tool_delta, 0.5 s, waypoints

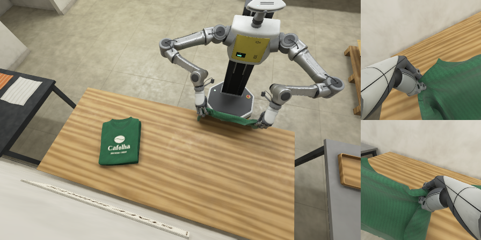R 116 1058 619, 37 93 -10, -27 1 -96, 3, tips 23 70 123, 29 81 136, 7 97 135, -12 97 132. L 426 1041 491, -20 98 7, 27 -1 96, 0, tips 18 -45 134, 27 -56 136, 6 -52 136, -11 -51 132. Base. Camera 1220, -5 89 46, 100 6 0

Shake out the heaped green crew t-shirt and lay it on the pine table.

R492568518504495502497t503516487i496483497m500499500r500500500 L494425526497497500500t506459476i491526487m499513492r500499500 B500500500
